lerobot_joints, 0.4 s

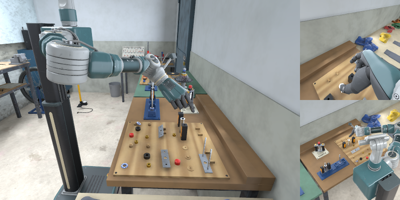R joints 85 58 -97 114 35 -77 136, 602 -218 150, 45 28 -85, 53 -85 0, 49, tips 15 3 124, 15 90 126, 7 43 74, -10 41 66, -21 40 59. Torso joints 729. Base. Camera 498 -869 440, -6 92 -38, 100 7 1
{"j1.pos": 85.3, "j2.pos": 57.7, "j3.pos": -96.9, "j4.pos": 114.1, "j5.pos": 34.9, "j6.pos": -76.8, "j7.pos": 136.0, "grip.pos": 51, "thumb_x.pos": 14.9, "thumb_y.pos": 3.1, "thumb_z.pos": 124.2, "index_x.pos": 15.2, "index_y.pos": 90.5, "index_z.pos": 125.8, "middle_x.pos": 6.6, "middle_y.pos": 43.2, "middle_z.pos": 74.1, "ring_x.pos": -10.1, "ring_y.pos": 40.8, "ring_z.pos": 65.6, "little_x.pos": -21.1, "little_y.pos": 39.6, "little_z.pos": 59.4, "t1.pos": 728.5, "forward.pos": 0.0, "left.pos": 0.0, "turn_left.pos": 0.0}

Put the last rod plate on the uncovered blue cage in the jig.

{"j1.pos": 82.8, "j2.pos": 57.8, "j3.pos": -96.5, "j4.pos": 101.8, "j5.pos": 32.7, "j6.pos": -76.6, "j7.pos": 143.1, "grip.pos": 50, "thumb_x.pos": 15.2, "thumb_y.pos": 3.4, "thumb_z.pos": 124.2, "index_x.pos": 15.2, "index_y.pos": 90.2, "index_z.pos": 125.7, "middle_x.pos": 6.6, "middle_y.pos": 43.2, "middle_z.pos": 74.2, "ring_x.pos": -10.2, "ring_y.pos": 40.8, "ring_z.pos": 65.4, "little_x.pos": -20.8, "little_y.pos": 39.6, "little_z.pos": 59.5, "t1.pos": 728.1, "forward.pos": -0.1, "left.pos": -0.1, "turn_left.pos": 0.0}
